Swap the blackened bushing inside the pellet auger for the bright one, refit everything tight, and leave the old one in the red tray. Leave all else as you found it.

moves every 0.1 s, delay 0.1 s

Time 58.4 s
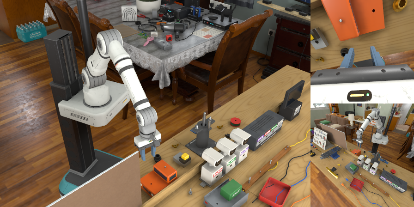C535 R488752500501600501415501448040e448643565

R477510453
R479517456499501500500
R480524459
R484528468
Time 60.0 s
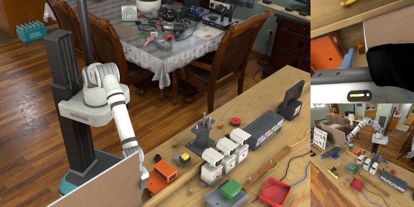C535 R477774469500600500414500449040e447668544

hold
hold
R500500500500500500460
hold
hold
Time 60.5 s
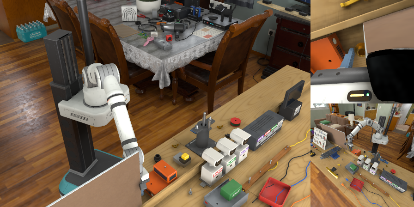C535 R477774469500600500414500449038e447669544

hold
hold
hold
R500498500
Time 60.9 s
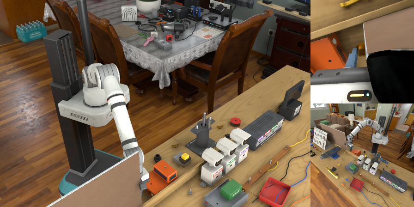C535 R477774469500600500414500449024e448669544

R500488500
R501475501
R507462508500497500500
R514455516500494500500
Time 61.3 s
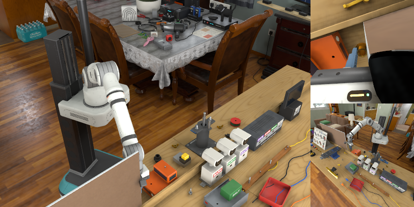C535 R478765470500600500415500448023e447663547

R523458525500492500500
R529464531501492500500
R533470535501491500500
R534472536500491500500
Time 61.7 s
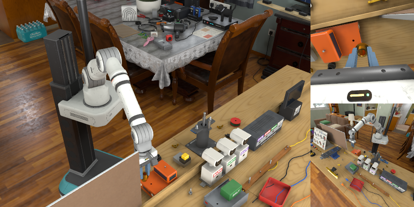C535 R490749482500600500422500438023e451652557

R534474537500491500500
R535475538500491500500
R536477538501491500500
R536478538501491500500
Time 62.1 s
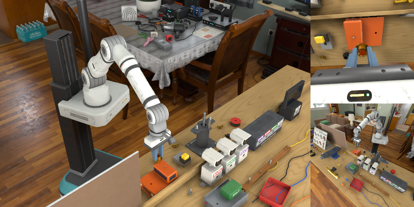C535 R505739498500600500431499428023e455644568

R535479538500491500500
R536480539500491500500
R536480539500491500500
R536481538501491499500
